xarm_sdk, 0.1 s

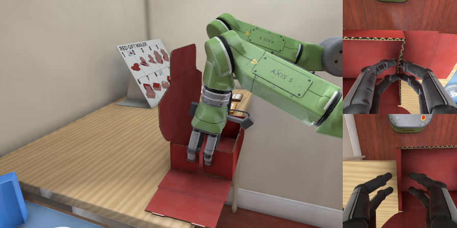R 530 -109 74, 0 0 -100, -2 100 0, 34, tips 18 -24 146, 18 26 146, -18 28 146, -18 -24 146. L 526 112 43, 19 1 -98, -2 100 0, 0, tips 18 1 144, 18 -12 144, -18 -7 143, -18 7 144. Base. Camera 379 621 357, 37 -86 -35, -92 -39 -3
right.set_servo_cartesian([530.3, -108.6, 74.0, 179.9, 0.1, -178.8])
right.set_gripper_position(232)
right.move_thumb(18.4, -24.1, 145.9)
right.move_index(18.4, 26.4, 145.6)
right.move_middle(-18.4, 27.7, 145.8)
right.move_ring(-18.4, -24.0, 146.2)
left.set_servo_cartesian([525.7, 111.8, 43.2, 179.9, 10.8, -179.1])
left.set_gripper_position(0)
left.move_thumb(18.2, 1.3, 143.8)
left.move_index(18.4, -12.0, 144.3)
left.move_middle(-18.4, -6.6, 143.5)
left.move_ring(-18.4, 7.3, 143.9)
base.move(0.0, 0.0, 0.0)

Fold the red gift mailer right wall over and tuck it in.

right.set_servo_cartesian([531.2, -114.5, 99.4, 179.9, -0.2, -178.8])
right.set_gripper_position(204)
right.move_thumb(18.7, -21.7, 146.0)
right.move_index(18.4, 24.7, 146.2)
right.move_middle(-18.4, 24.7, 146.8)
right.move_ring(-18.4, -22.0, 146.2)
left.set_servo_cartesian([526.4, 111.1, 40.4, 179.9, 10.7, -179.0])
left.move_thumb(18.5, -14.5, 133.9)
left.move_index(18.4, 3.5, 138.2)
left.move_middle(-18.4, 6.7, 137.2)
left.move_ring(-18.4, -6.2, 137.8)
base.move(0.1, -0.1, 0.0)
